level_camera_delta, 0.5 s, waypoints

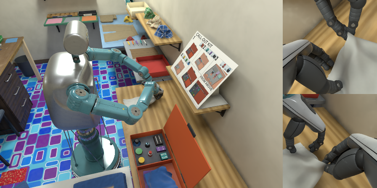R 118 943 1014, -13 98 13, 84 4 54, 0, tips 12 47 122, 23 53 125, 4 52 124. L 107 991 1096, -4 98 -21, -98 1 20, 37, tips 15 -21 124, 21 -73 125, 4 -73 125. Base. Camera 1012, 0 66 75, 100 0 0

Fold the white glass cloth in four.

R500500500t505520490i496482491m500493497 L501505496500500500497t500497500i500503499m500501500 B500500500
